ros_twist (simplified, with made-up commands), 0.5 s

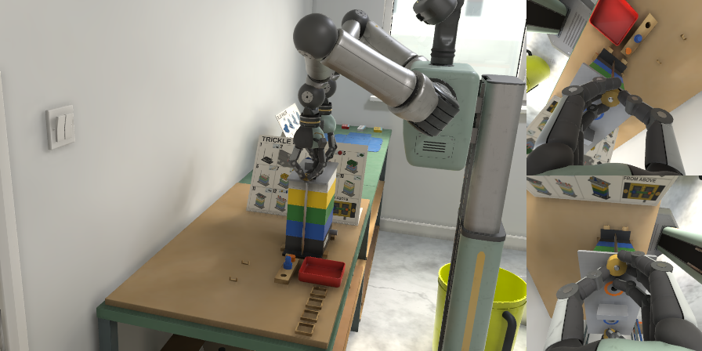R 398 -93 289, 0 -1 -100, -99 -16 0, 20, tips 0 -15 144, 23 14 146, 0 22 147, -23 3 141. L 394 120 288, -1 -1 -100, 83 55 -1, 19, tips 0 14 142, 23 0 139, 0 -23 147, -23 -13 145. Base. Camera 105 1603 739, 26 -92 -29, -96 -29 4

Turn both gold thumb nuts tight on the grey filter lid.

right_twist: {linear: {x: 0.004, y: -0.003, z: 0.000}, angular: {x: 0.01, y: 0.00, z: -0.81}}
right_gripper: {position: 0.004}
right_thumb: {thumb_x: 0.000, thumb_y: 0.015, thumb_z: -0.012}
right_index: {index_x: 0.000, index_y: -0.009, index_z: -0.004}
right_middle: {middle_x: 0.000, middle_y: -0.009, middle_z: -0.004}
right_ring: {ring_x: 0.000, ring_y: -0.008, ring_z: -0.003}
left_twist: {linear: {x: 0.002, y: -0.001, z: 0.000}, angular: {x: -0.01, y: -0.01, z: -0.52}}
left_gripper: {position: 0.005}
left_thumb: {thumb_x: 0.000, thumb_y: 0.000, thumb_z: 0.000}
left_index: {index_x: 0.000, index_y: 0.000, index_z: 0.000}
left_middle: {middle_x: 0.000, middle_y: 0.000, middle_z: 0.000}
left_ring: {ring_x: 0.000, ring_y: 0.000, ring_z: 0.000}
cmd_vel: {linear: {x: 0.000, y: 0.000}, angular: {z: 0.000}}
